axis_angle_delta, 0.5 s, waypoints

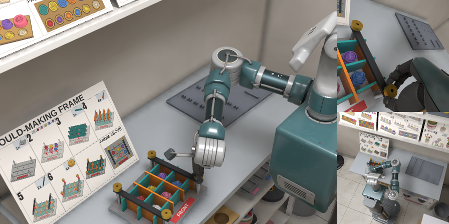R 318 133 94, 0 0 -100, 66 -75 0, 19, tips 15 31 124, 24 65 125, 5 65 125, -10 43 56, -22 41 51. Base. Camera -220 868 1034, 53 -59 -61, -75 -66 -1

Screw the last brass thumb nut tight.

position: 0.0 0.0 0.2; rotation: -0.16 -0.05 -0.99 0.7; gripper: 3.2; thumb: 0.0 -0.7 0.0; index: 0.1 0.6 0.0; middle: 0.0 0.6 -0.1; ring: 0.0 -0.2 0.2; little: 0.0 0.0 0.2
base: 0.0 0.0 0.0
